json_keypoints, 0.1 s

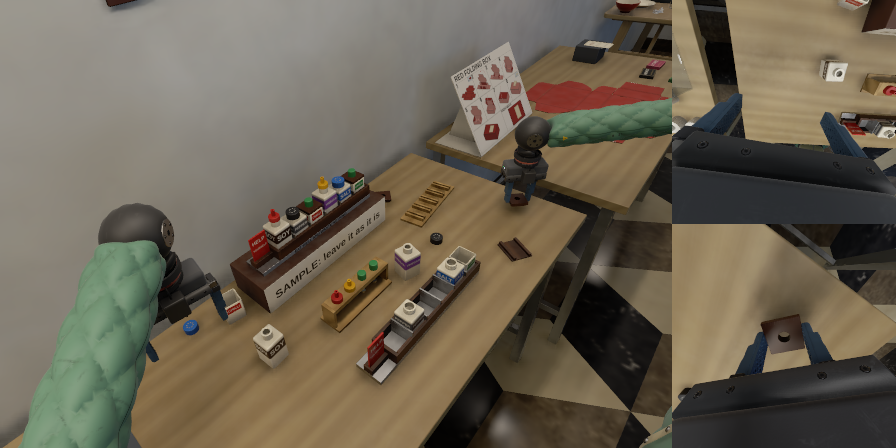R 713 -451 41, 0 0 -100, -61 -79 0, 48. L 711 510 267, 0 0 -100, 0 -100 0, 110. Camera 216 522 807, 64 -42 -64, -60 -79 -9
{"right": {"points": [712.5, -451.6, 161.4, 733.3, -424.0, 41.5, 691.7, -478.2, 41.3]}, "left": {"points": [710.9, 509.6, 386.7, 710.7, 444.6, 266.7, 710.8, 574.6, 266.7]}}

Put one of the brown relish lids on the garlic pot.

{"right": {"points": [705.3, -413.6, 201.1, 725.2, -391.5, 81.1, 685.5, -435.7, 81.1]}, "left": {"points": [710.5, 509.8, 386.8, 710.4, 444.8, 266.8, 710.3, 574.8, 266.8]}}
